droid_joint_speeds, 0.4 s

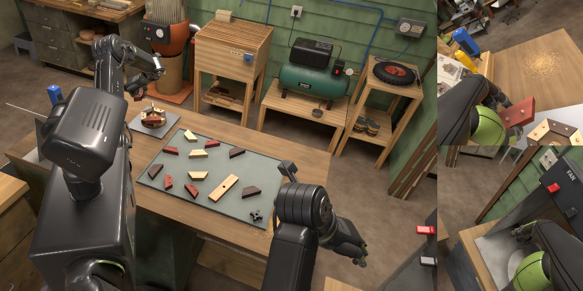R joints 114 46 -74 100 -98 98 -127, 490 -198 430, 0 0 -100, 100 0 0, 96, tips 15 -12 123, 21 106 124, 4 106 125, -13 107 122, -28 104 102. L joints 0 123 -62 78 -75 63 -42, 103 783 183, 7 20 -98, 96 -29 1, 13, tips 15 -28 124, 15 -67 125, 7 -45 63, -10 -43 56, -22 -41 51. Torso joints 473. Base. Camera 185 -458 991, 18 72 -67, 98 -19 7

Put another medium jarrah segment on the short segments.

[0.00, 0.00, 0.00, 0.00, 0.00, 0.00, -0.01, 0.00, 0.000, 0.000, 0.000, 0.000, 0.000, 0.000, 0.000, 0.000, 0.000, 0.000, 0.000, 0.000, 0.000, 0.000, 0.000, -0.03, -0.43, -0.14, -0.31, -0.32, -0.52, -0.27, 1.00, 0.000, 0.000, 0.000, 0.000, 0.000, 0.000, 0.000, 0.000, 0.000, 0.000, 0.000, 0.000, 0.000, 0.000, 0.000, 0.000, 0.000, 0.000, 0.000]
